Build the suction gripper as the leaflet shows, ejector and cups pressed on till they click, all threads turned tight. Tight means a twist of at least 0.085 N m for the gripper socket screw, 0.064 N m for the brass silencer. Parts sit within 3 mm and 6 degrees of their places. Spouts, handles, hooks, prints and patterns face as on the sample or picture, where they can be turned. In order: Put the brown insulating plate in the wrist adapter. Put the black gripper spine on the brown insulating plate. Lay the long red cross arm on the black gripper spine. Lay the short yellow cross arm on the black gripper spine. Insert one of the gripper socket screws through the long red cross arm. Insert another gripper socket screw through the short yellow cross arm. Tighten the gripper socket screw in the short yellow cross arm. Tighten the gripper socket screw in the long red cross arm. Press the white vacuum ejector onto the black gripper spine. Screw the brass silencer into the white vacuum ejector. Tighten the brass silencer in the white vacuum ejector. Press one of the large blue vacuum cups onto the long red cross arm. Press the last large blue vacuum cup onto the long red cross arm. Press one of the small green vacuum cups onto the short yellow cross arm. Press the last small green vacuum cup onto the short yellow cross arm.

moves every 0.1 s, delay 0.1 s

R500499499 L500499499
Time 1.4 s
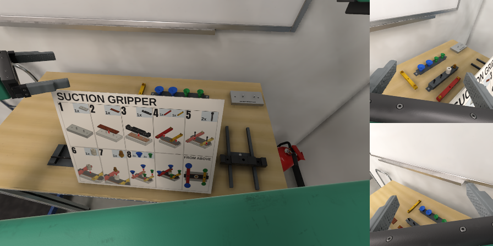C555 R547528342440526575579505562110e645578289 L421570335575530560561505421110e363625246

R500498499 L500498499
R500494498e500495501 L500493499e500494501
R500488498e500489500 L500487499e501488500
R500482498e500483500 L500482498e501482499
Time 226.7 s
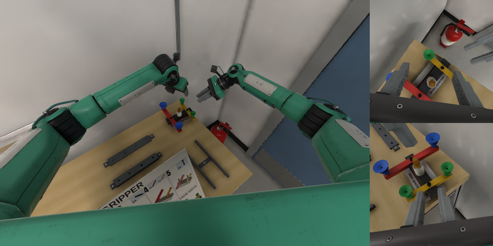C556 R517657394424564490486499599032e604603319 L490644391519591537589500455070e407603312

R518475502 L498494495
R512483500
R505491499
hold
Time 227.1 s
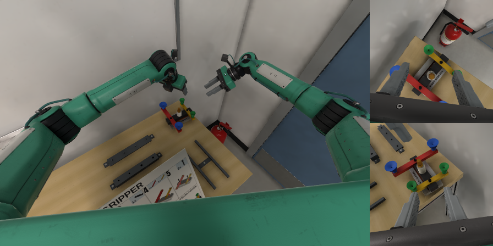C556 R524647395424564490487499599041e608599317 L489641389519591537589500455070e406602312

hold
hold
hold
R499500498 L499499498
R498500498 L499498497
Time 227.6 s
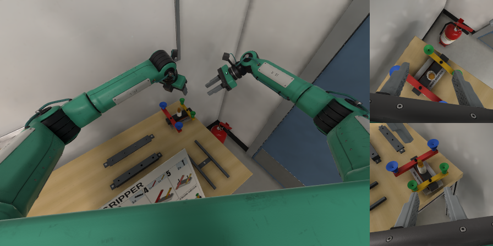C556 R524647395424564490487499599041e608599317 L489641389519591537589500455070e406602312

R497500498 L499498496
hold
hold
hold
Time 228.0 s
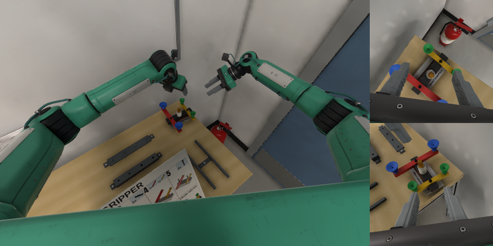C556 R523648395424564490487499599041e608600317 L489641389519591537589500455070e405602312

hold
hold
hold
hold
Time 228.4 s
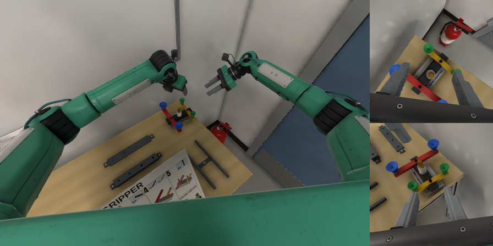C556 R523648395424564490487499599041e608600317 L489641389519591537589500455070e405602312

hold
hold
hold
hold
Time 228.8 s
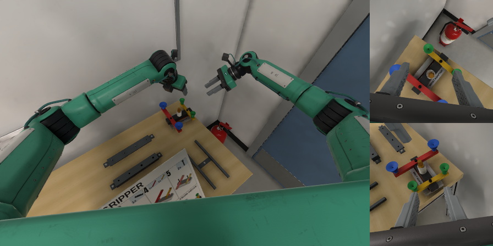C556 R523648395424564490487499599041e608600317 L489641389519591537589500455070e405602312

done
